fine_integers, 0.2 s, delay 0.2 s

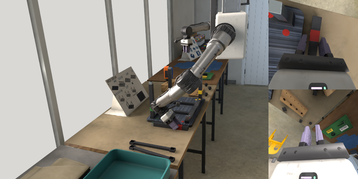R 330 -400 346, 0 0 -100, 72 -70 0, 16. L 303 373 22, -68 8 -73, 12 99 0, 38. Base. Camera 63 1776 754, 32 -89 -32, -95 -31 -8
32971,-40044,34561,28914,12219,40,1635,30284,37270,2231,-1368,-23889,-605,3839,0,0,0

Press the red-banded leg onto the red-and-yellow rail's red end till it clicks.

32957,-40027,34547,28915,12219,43,1635,30295,37327,2264,-1370,-23892,-603,39,3,3,0
